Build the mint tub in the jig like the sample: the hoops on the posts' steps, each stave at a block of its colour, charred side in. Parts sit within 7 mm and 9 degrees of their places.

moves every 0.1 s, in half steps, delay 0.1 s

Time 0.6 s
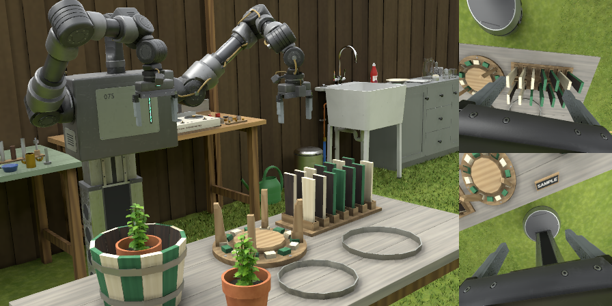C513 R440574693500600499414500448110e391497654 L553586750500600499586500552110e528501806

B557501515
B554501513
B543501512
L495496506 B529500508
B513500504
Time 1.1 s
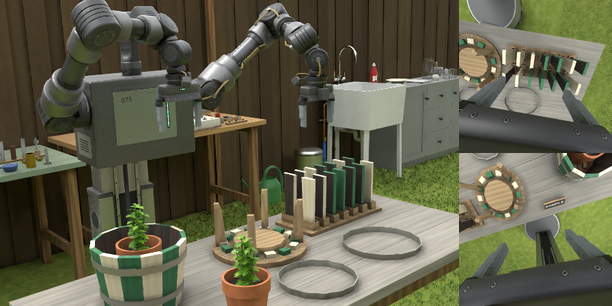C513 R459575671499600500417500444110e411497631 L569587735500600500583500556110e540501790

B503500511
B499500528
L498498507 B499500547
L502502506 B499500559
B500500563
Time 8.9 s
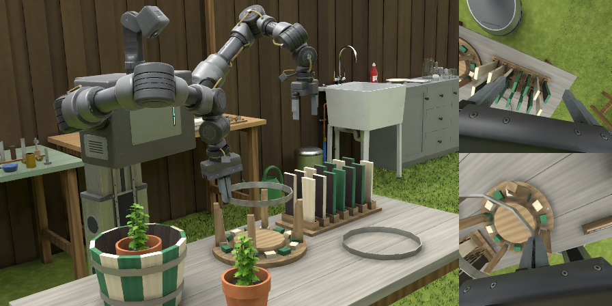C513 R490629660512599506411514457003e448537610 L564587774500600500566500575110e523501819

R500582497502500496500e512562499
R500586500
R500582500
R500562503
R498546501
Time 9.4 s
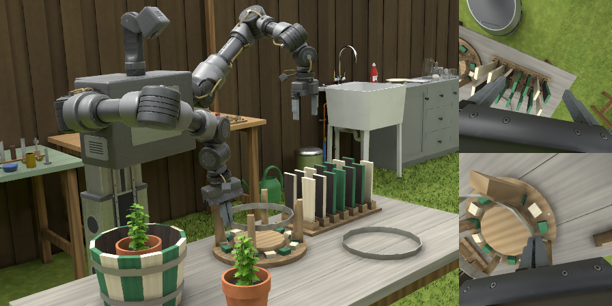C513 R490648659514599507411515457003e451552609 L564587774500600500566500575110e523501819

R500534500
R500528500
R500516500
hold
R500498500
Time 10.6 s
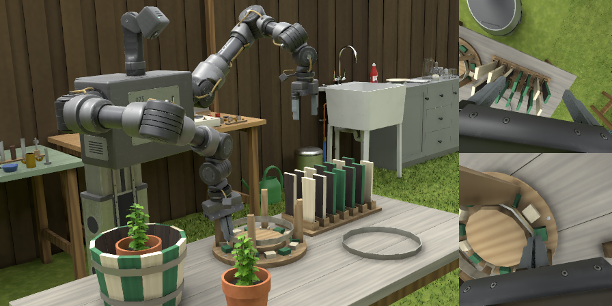C513 R490657659514599506411515457006e452559610 L564587774500600500566500575110e523501819

hold
hold
R498496501e500494500 L500496500e501496502
R498486501e500486500 L500488500e501486502
R500474500e500472500 L500474500e501472502
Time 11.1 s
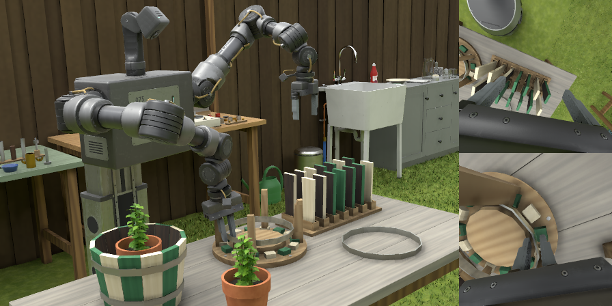C513 R490657659514599507411516457018e452559609 L564587774500600500566500575110e523501819

R500460500e500460500 L497460500e500460500
R500448500e500448500 L497446500e497450500
R500440500e499442498 L500440500e496446498
R499446498e499448498 L500444500e497448500
R499448498e499450498 L500450500e499450498
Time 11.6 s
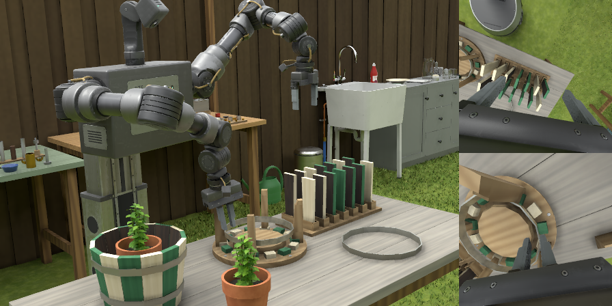C513 R490647659514599507411516457018e452549609 L564577774500600500566500575110e523491819

R500452500e500452500 L500452500e500452500
R500452500e501452502 L500454500e500454500
R500454500e500454500 L500454500e500456500
R500456500e500456500 L500456500e500456500
R500456500e500456500 L500456500e500456500
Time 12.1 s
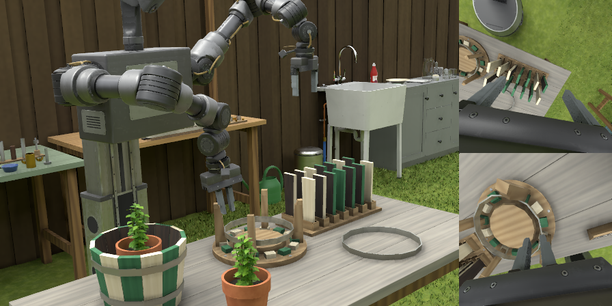C513 R490635659514599507411516457018e452537609 L564565774500600500566500575110e523479819

R500458500e500458500 L499456498e500456500
R500458500e500458500 L499458498e501458502
R500456500e500456500 L500456500e500456500
R500460500e500458500 L498460501e501458502
R498470501e501466502 L498468501e504462502
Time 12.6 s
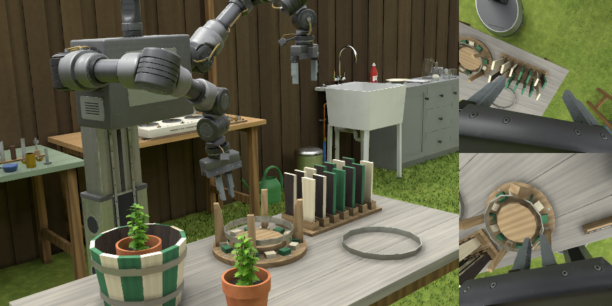C513 R490624659514599507411516457018e452526609 L564554774500600500566500575110e523469819

R498484501 Le507478502
L500496500
hold
hold
hold
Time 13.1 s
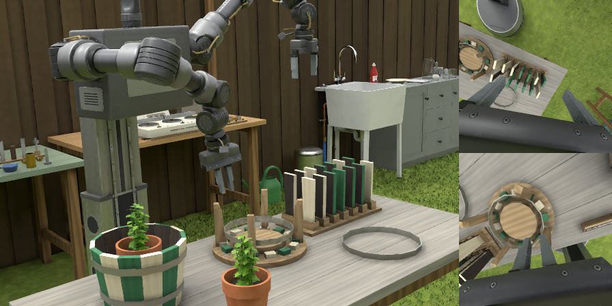C513 R490620660514599507411516457018e452522610 L564550774500600500566500575110e524464819

hold
hold
L501500504
L504506512497500500500
L507514522494500499500
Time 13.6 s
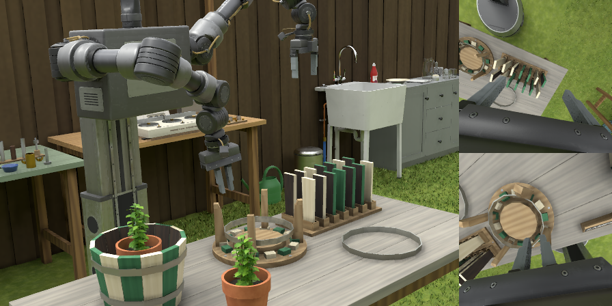C513 R490620659514599507411516457018e452522610 L564550774500600500566500575110e523464819

R500500500 L509522531490502497500
L510532540489504498500
L509544541486506498500e496566561
L508558537484508499500e500580563
L506570528484512499500e504596562
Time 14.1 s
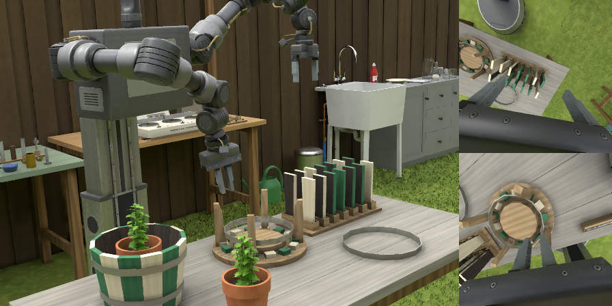C513 R490620659514599507411516457018e452522610 L566556782501600492568505573110e522473830

L503580518486516501500e510604553
L501590502486522501500e516610541
L497596482486528501500e523616527
L495598464487532500500e531616511
L493594445488538497500e538614494
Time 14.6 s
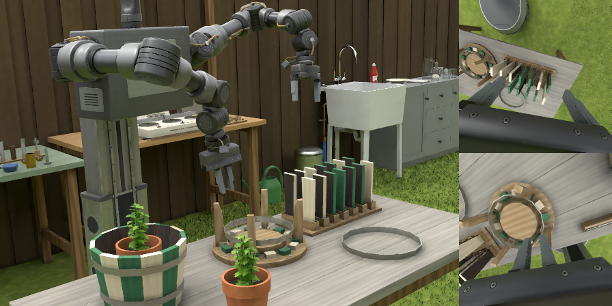C513 R490620660514599507411516457018e452522610 L566577785498598479578515561110e525499842

L494586429489542496500e546606475
L493576418491546494500e551594461
L493564412494546492500e552582450
L495552414497546490500e550566444
L497538417499544488500e550546440
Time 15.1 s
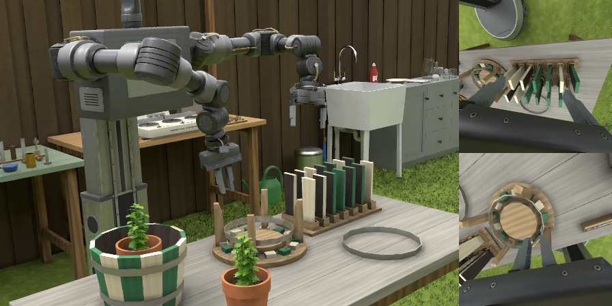C513 R490620659514599507411516457018e452522610 L565597768492596472595516528110e536524836

L497528424499542488500e546536438
L498520434500538490500e539526443
L497512447501532492500e529518453
L501506459501524492500e522508463
L501504474501514494500e513502478
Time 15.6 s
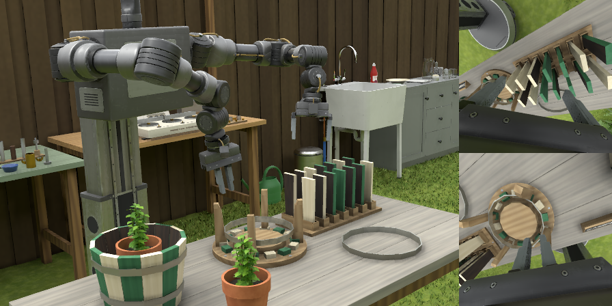C513 R490620659514599507411516457018e452522610 L565604750491596474600507494110e546532822

L500502487500506497500
L499500496500502497500
hold
L498498501500500500500
hold
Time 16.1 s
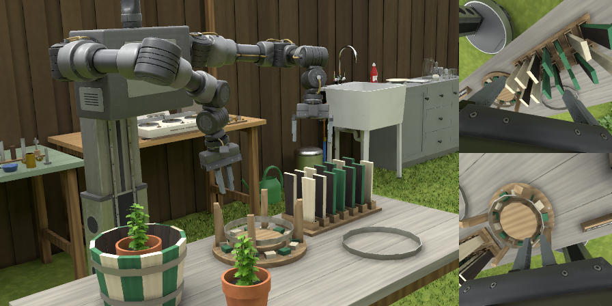C513 R490620659514599507411516457018e452522610 L565605746493597475599504487110e548533819

R499496498 L500500497500500500493
R496476498 L506500478500506497500
R491454494500502500504 L510500454502512493483e525500453
R483432481501510502500 L519500420506520488500e541492416
R472426463502520503506 L526500395508524484482e550480387
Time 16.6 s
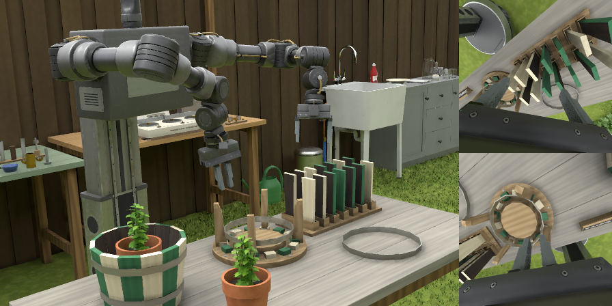C513 R489616659514599506411516457018e451519609 L566605743493597476599503484089e550533815

R454444437502536506500 L528498375509530483500e548472365
R440470418504550509500 L532500367509532483481e541454353
R431490406504558512500 L534508369509532483500e531456346
R430498405503558510503 L534524373511532482485e515474345
R430498405502558509500 L530550384509528483500e503504355
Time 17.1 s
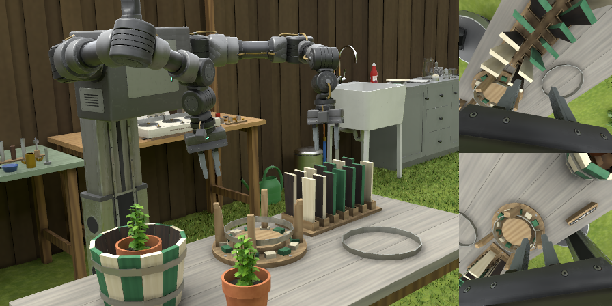C513 R478605644511599505401511488024e437510597 L574606714501599484591492460055e561525783

R430502408502558509500 L527580399509526486493
R431498406500560510500 L521604421507520490500
R431500406500560510503 L514622439505516494497
R434500410499558508500 L509634458504510495500
R436500416499554508500 L505636471502506496500
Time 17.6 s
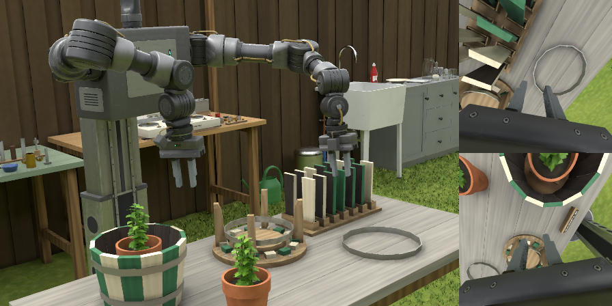C513 R462605620505600502407504537030e415509585 L581625691509599491580488442033e559533752

R448500432498544507500 L502630486500504497500
R463500448498532504500e458492491 L501618494
R481500472498518501500e476494495 L498596501
R493498490 L498570504
L498538504
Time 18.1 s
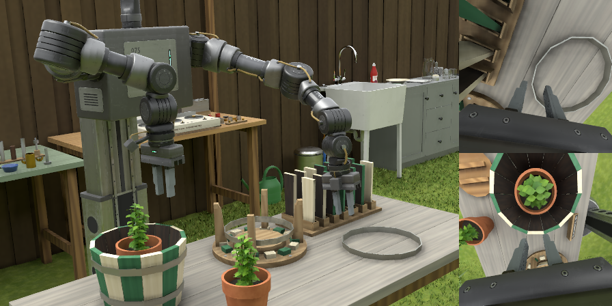C513 R451605605501600500425501566030e401509581 L582654686510599492578487438033e551552738

L498516501
hold
hold
hold
L503518500
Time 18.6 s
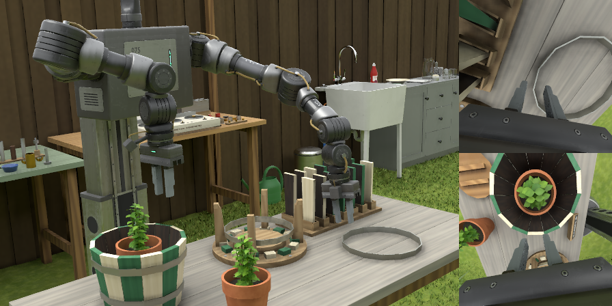C513 R451605605501600500425501566030e401509581 L582658687510599491578487439033e550555737

L506534498500500500496
L505546496
L505544494500500500491
L504542495
L505534496
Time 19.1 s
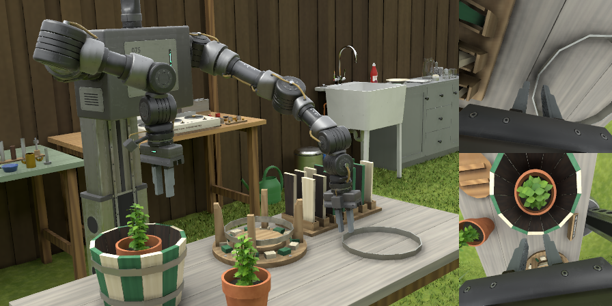C513 R451605605501600500425501566030e401509581 L583667686510599491578487439024e544561731

L502520499
L502508499
hold
L500502500500500500476
hold
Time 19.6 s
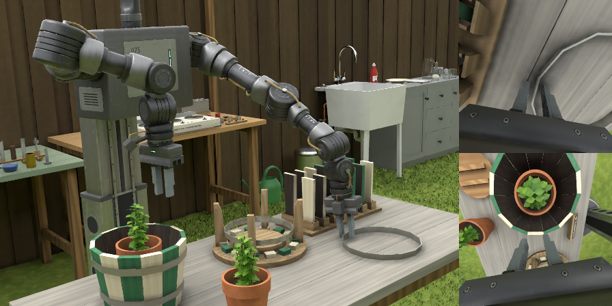C513 R451605605501600500425501566030e401509581 L584670686510599492578487439024e538566726

hold
hold
hold
hold
L500478500
L500450500500500500500
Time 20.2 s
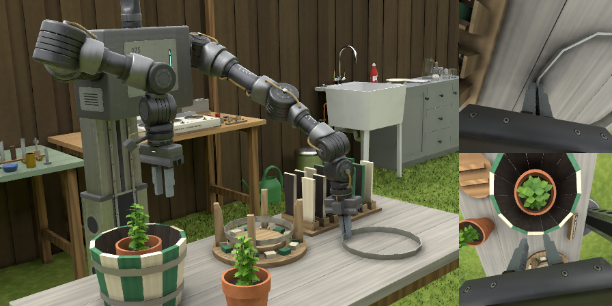C513 R451605605501600500425501566030e401509581 L584671686510599491578487439003e538566726

L500416500
L493396500e570416565
L484382502499502498500
L472380503
L458386501499504498500
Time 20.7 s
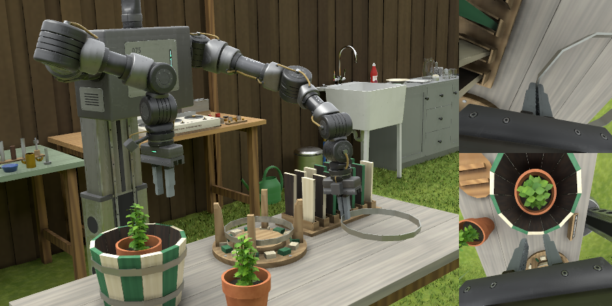C513 R451605605501600500425501566030e401509581 L582652686510599492578487439003e552551738

L444392502
L428404504497506500500
L416418509498508501500
L402434509500508500500e510464520
L392448510500508500500e505468504
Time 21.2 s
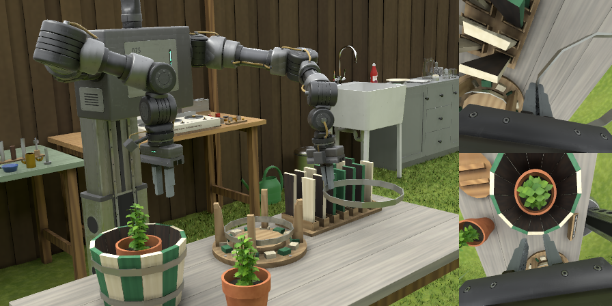C513 R451605605501600500425500566030e401509581 L568628687510599491575487436003e558537749

L384466510499510498500e502466493
L382476510497510500500e497460477
L380486511498510501500e491468462
L378494512500508500500e487480450
L378500512500510500500e479482436
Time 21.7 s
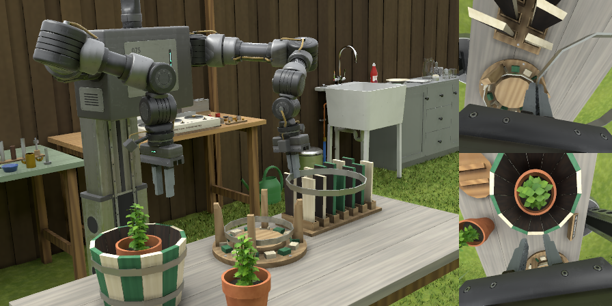C513 R451605605501600500425501566030e401509581 L541620689510599491571487431003e558528746

L380502511499510498500e474486427
L380504511498510501500e465494421
L380508511498508501500e453490408
L384514510500510500500e447496400
L394518510499510498500
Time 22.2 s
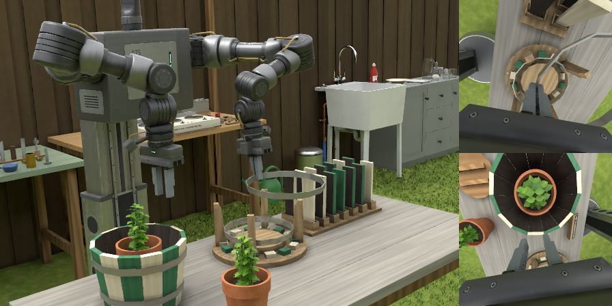C513 R451605605501600500425500566030e401510581 L512622692508599490566487426003e552526728

L422530509
L454528505
L480520503
L494510502497502500500
L500500500
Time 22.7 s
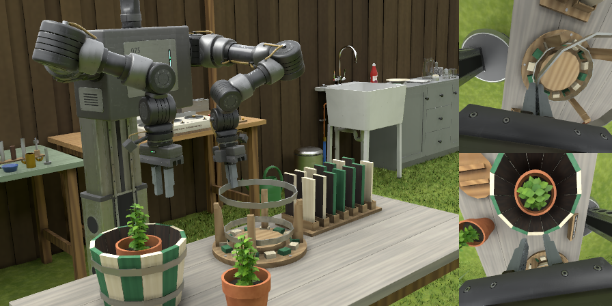C513 R451605604501600500425501566030e401509581 L495627693508599490563487423003e542532713

hold
hold
L500498500498500497500
L502500499
L502510499495500496500
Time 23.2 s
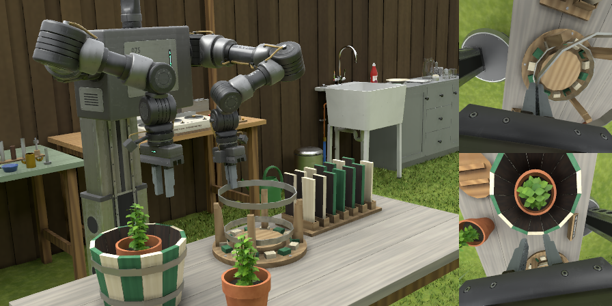C513 R451605605501600500425501566030e401509581 L495628693508599490562487423003e542532713

L502522499494500495500
L503528500
L502526499
L502524499
L500520500
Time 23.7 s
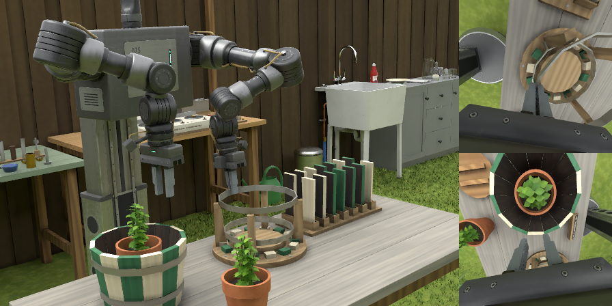C513 R451605605501600500425501566030e401509581 L495633693510599488562484423003e541537713

L500514500
L500504500
hold
R500500500
L500500500499500498500
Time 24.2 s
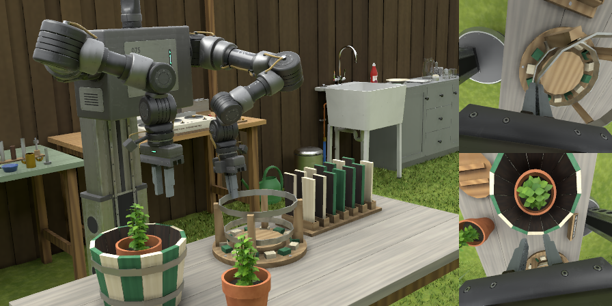C513 R451605605501600500425501566030e401509581 L495636693510599487562484423003e541540714

L500502500500500500515
hold
hold
L501500502
hold
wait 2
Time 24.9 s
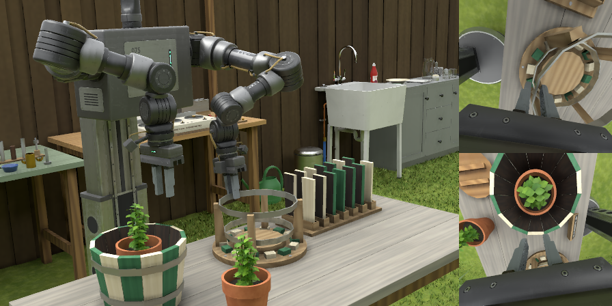C513 R451605605501600500425501566030e401509581 L495636693510599487562484423018e541540714

L497478502
L496452505500500500504
L503422508500504500500e503424490
L517412509502510499506e511400502
L548426516506526498500e535406539
L578452526509542498500
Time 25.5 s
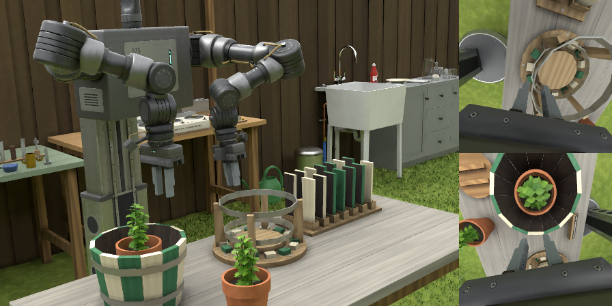C513 R451605605501600500425501566030e401509581 L496624694510599487559484421024e542528713

L598478533510554497500
L605486533509556498503
L603494533509556498500
L601496531509556498500
L600498529509558498500
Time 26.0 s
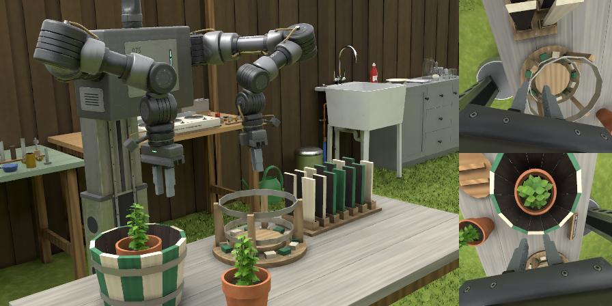C513 R451605605501600500425501566030e401509581 L518616701507599491523489403027e556518738

L600500529509556498503e521486587
L603500533507556500500
L603500533507558500500
L601500534507558500500
L600502532507556500503
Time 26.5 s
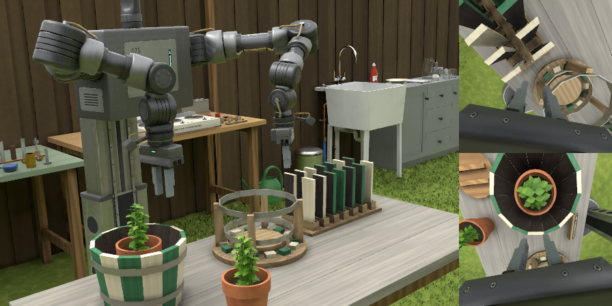C513 R451605605501600500425501566030e401509581 L542616709504600495476496403030e561516760

L600502529506556501500
L600504529506558501500e502506536
L601510531504558502500
L596522530504554502500
L569542521504538502500
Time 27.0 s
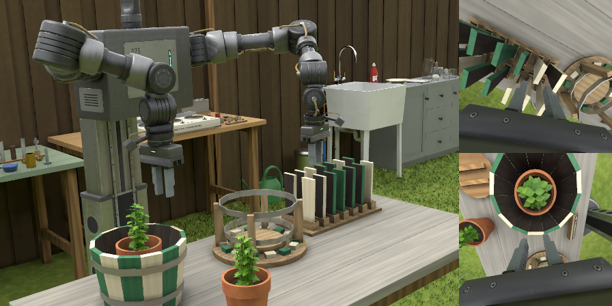C513 R451605605501600500425501566030e401509581 L567617717501600499434500425033e562516770

L533560510503520500500
L508564501
L502552499
L500530500
L498512501
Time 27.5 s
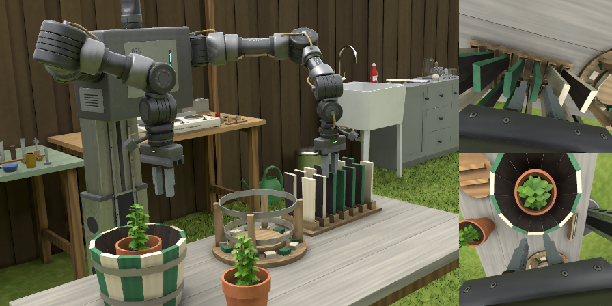C513 R451605605501600500425501566030e401509581 L576630720500600501422500437033e562524767

hold
hold
hold
L500500500500500500467
hold
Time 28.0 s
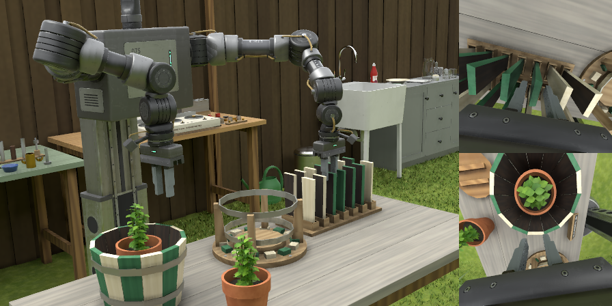C513 R451605605501600500425501566030e401509581 L576631720500600500422500437033e562525767

hold
hold
hold
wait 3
L500478500
L500452500
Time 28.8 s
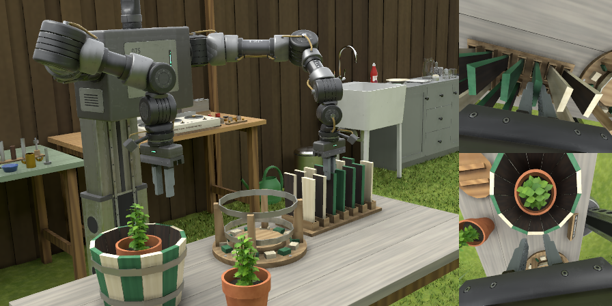C513 R451605605501600500425501566030e401509581 L576631720500600500422500437011e562525767

L500420500
L497396500
L499378498e495424519
L499370498e491416517
L495366494500504500500e488420514
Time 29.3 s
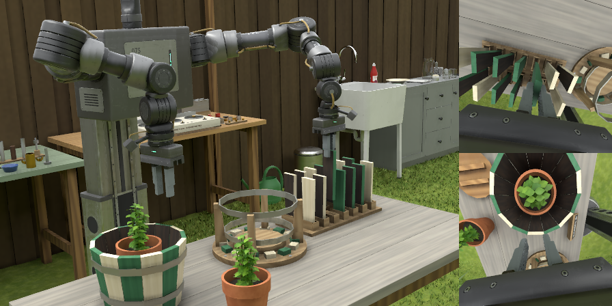C513 R451605605501600500425501566030e401509581 L576609720500600500422500437011e561513772

L486372485500508500500e485428504
L469388459500516500500
L449412433500526500500
L431446412503534500500
L423472403503538500500
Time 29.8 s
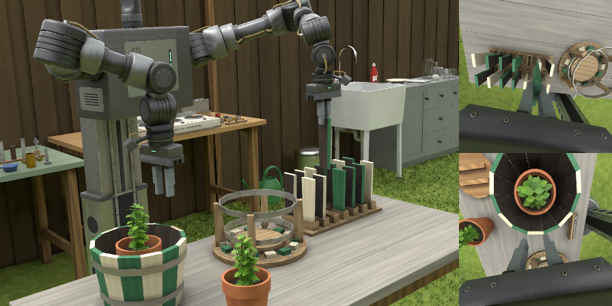C513 R451605605501600500425501566030e401509581 L569582711500600500415500448011e558496770

L423492398500538500500
L425498401498538501500e477488404
L423500403498538501500e472488403
L422500404500540500500
L425504409500536500500
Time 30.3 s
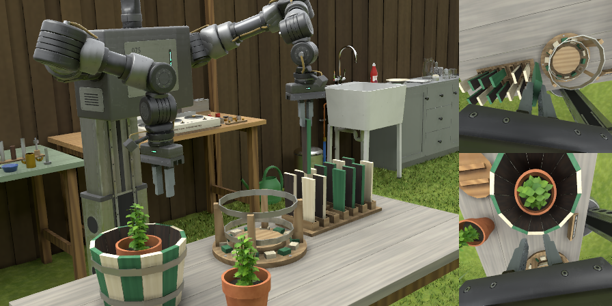C513 R451605605501600500425501566030e401509581 L551580687500600500402500478011e553491747

L433508415498532501500
L454516440498524501500
L473522465500514500500
L490516487500506500500
hold
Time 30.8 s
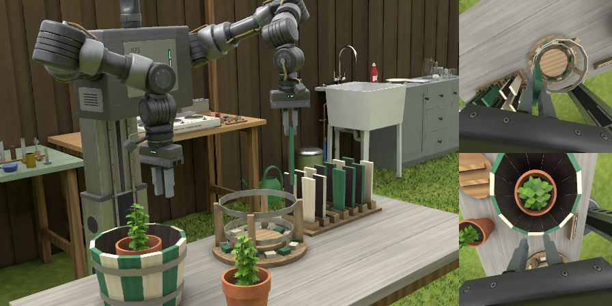C513 R451605604501600500425501566030e401509581 L538583671500600501400500499011e547493728

hold
hold
hold
L500520500500500503500
L503542500499502506500
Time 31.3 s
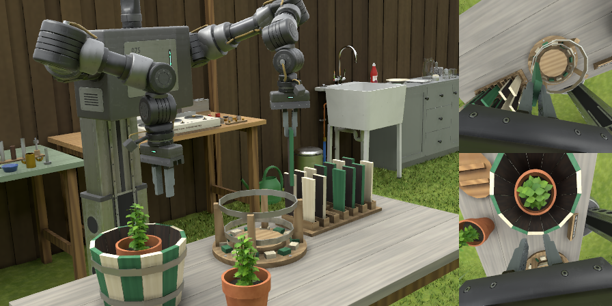C513 R451605605501600500425501566030e401509581 L538584671500600500400500499011e546493728

L507568502499502508500
L510580500498500511500
L510594500500498513500
L507600500500500510500
L503598500500500507500e503564488
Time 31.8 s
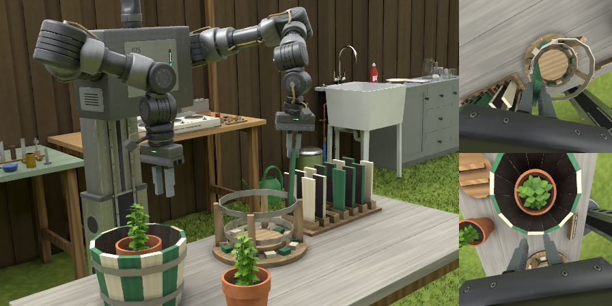C513 R451605605501600500425501566030e401509581 L540602671491600500400491500011e549505727

L500594500499500506500
L498580501499500506500
L498568501
L497552500
L497540500
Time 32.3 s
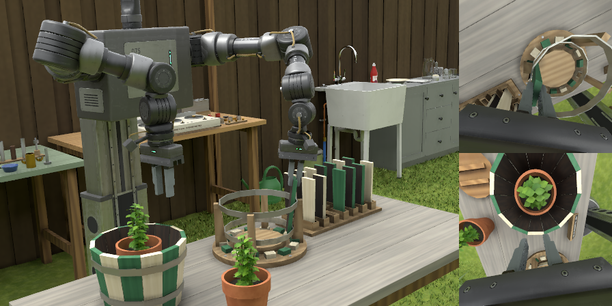C513 R451605605501600500425501566030e401509581 L540623671487599500401487500011e550521724

L497534500
L497530500
L498520501
hold
hold
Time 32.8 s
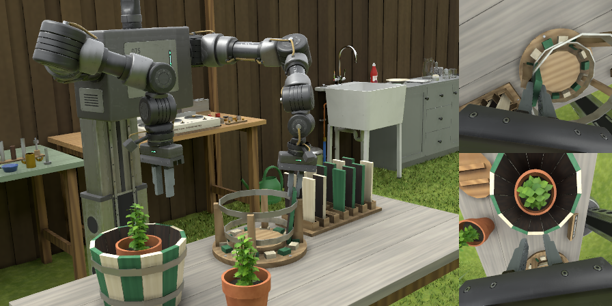C513 R451605605501600500425501566030e401509581 L540630670487599500401487500011e549527722

L500500500500500500513
hold
hold
hold
hold
hold
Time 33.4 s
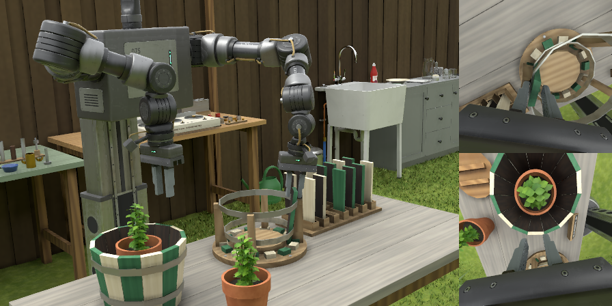C513 R451605605501600500425501566030e401509581 L540630670487599500401487500024e549527722

L503478500
L505456504500498500503
L505432514500494500500
L503428530502490499505
L505446559502480496500
L506476584504468495500
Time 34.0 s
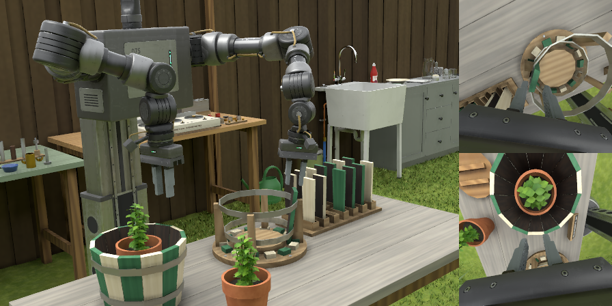C513 R451605604501600500425501566030e401509581 L541619673487599500401487497029e551519727

L505498599505462494500
L506502601504462492500e530494583
L506500601504464492500e526494583
L505498599502462493504e521494584
L504500598502462493500
